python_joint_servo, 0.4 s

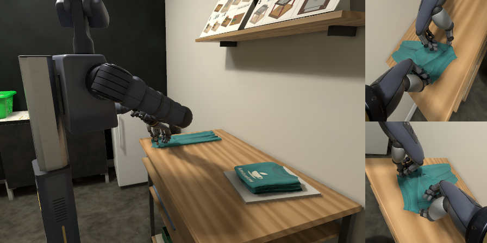R joints 62 -3 -96 87 -156 78 -97, 459 164 837, 1 0 -100, 96 27 1, 30, tips 15 24 124, 21 69 126, 4 69 125, -13 70 122, -28 72 109. L joints 10 49 -19 101 69 -59 -33, 482 285 821, 1 -1 -100, -66 75 -2, 0, tips 13 -48 122, 22 -47 124, 5 -54 126, -12 -47 121, -28 -49 109. Torso joints 726. Base. Camera -188 -952 1300, 57 78 -26, 81 -59 -1
right.servo_j([1.076, -0.051, -1.677, 1.522, -2.721, 1.363, -1.689])
right.gripper.move(0.030)
right.move_thumb(0.015, 0.024, 0.124)
right.move_index(0.021, 0.069, 0.126)
right.move_middle(0.004, 0.069, 0.125)
right.move_ring(-0.013, 0.070, 0.122)
right.move_little(-0.028, 0.072, 0.109)
left.servo_j([0.169, 0.861, -0.326, 1.769, 1.206, -1.037, -0.568])
left.gripper.move(0.000)
left.move_thumb(0.013, -0.048, 0.122)
left.move_index(0.022, -0.047, 0.124)
left.move_middle(0.005, -0.054, 0.126)
left.move_ring(-0.012, -0.047, 0.121)
left.move_little(-0.028, -0.049, 0.109)
torso.move(0.726)
base.move(0.000, 0.000, 0.000)

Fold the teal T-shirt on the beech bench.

right.servo_j([1.049, -0.056, -1.690, 1.487, -2.749, 1.332, -1.687])
right.move_thumb(0.014, 0.024, 0.124)
right.move_index(0.021, 0.070, 0.126)
right.move_ring(-0.013, 0.070, 0.121)
right.move_little(-0.028, 0.071, 0.109)
left.servo_j([0.169, 0.861, -0.326, 1.768, 1.206, -1.037, -0.569])
left.move_thumb(0.020, -0.081, 0.102)
left.move_index(0.019, -0.029, 0.114)
left.move_middle(0.005, -0.042, 0.120)
